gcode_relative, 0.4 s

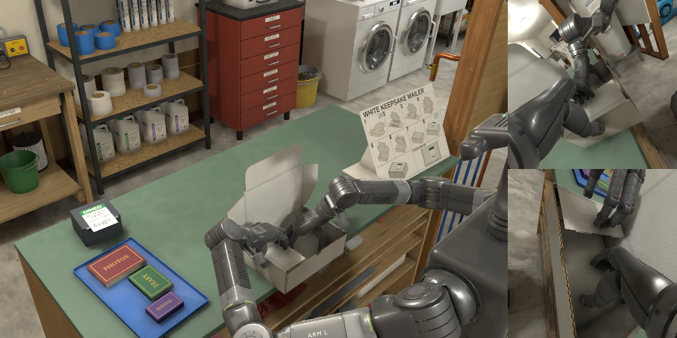R 487 3 880, -2 -7 -100, 65 76 -6, 68, tips 15 6 124, 21 88 125, 4 89 125, -13 89 122, -28 90 109. L 491 137 938, 0 -33 -94, 1 94 -33, 63, tips 15 -10 125, 21 -86 126, 4 -89 125, -12 -84 122, -27 -83 111. Base. Camera -196 867 1869, 61 -58 -54, -68 -73 1

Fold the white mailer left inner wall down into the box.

T1 G91 G1 X0.0 Y0.0 Z0.0 A0.0 B0.0 C0.0 S53.2
T2 G91 G1 X-0.2 Y0.2 Z-15.2 A11.0 B-0.4 C-0.1 S60.6
T2 M100 (thumb) 0.0 4.6 0.0
T2 M100 (index) 0.3 3.9 0.0
T2 M100 (middle) 0.0 4.9 -0.1
T2 M100 (ring) 0.0 2.8 0.0
T2 M100 (little) 0.5 0.3 0.2
